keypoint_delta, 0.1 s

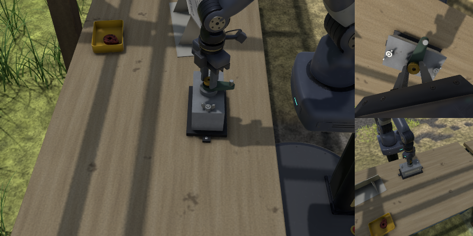R 81 823 871, -1 100 1, 57 1 -82, 29. Base. Camera 958, -1 75 66, 100 1 0

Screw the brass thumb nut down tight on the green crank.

R500500500527501479475500519 B500500500
